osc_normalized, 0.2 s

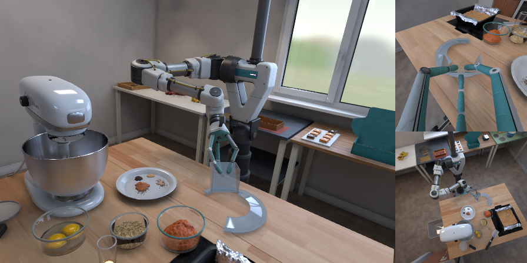R 432 164 66, 55 60 -57, 44 -80 -42, 20, tips 0 -16 200, 14 8 200, -15 8 200. Base. Camera 1115 559 493, -74 -57 -34, -63 77 8

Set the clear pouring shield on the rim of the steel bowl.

[0.000, 0.000, 0.000, 0.000, 0.000, 0.000, 0.88, 0.000, 0.020, 0.000, -0.015, -0.009, 0.000, 0.020, -0.009, 0.000, 0.000, 0.000, 0.000]
